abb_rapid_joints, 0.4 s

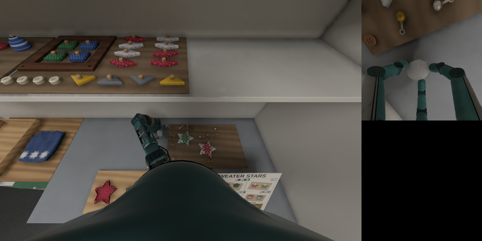R joints -31 29 63 -41 -88 -100, 518 173 50, -1 -3 -100, -64 77 -2, 47, tips 0 -42 152, 23 13 152, -23 13 152. Torso joints 748. Base. Camera 101 1 832, 56 0 -83, 1 -100 0
MoveAbsJ [-30.6,29.4,63.3,-40.6,-87.5,-99.7], vmax, fine, tool0;
g_MoveTo 47.1;
Set_thumb [0.0,-42.4,152.5];
Set_index [23.2,13.4,152.5];
Set_middle [-22.8,13.2,151.9];
Set_torso [748.3];
Set_base [0.0,0.0,0.0];

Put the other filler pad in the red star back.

MoveAbsJ [-43.3,27.7,65.9,-40.2,-90.5,-98.5], vmax, fine, tool0;
g_MoveTo 44.7;
Set_thumb [0.0,-41.1,152.3];
Set_index [21.8,13.2,152.2];
Set_middle [-22.1,12.4,151.9];
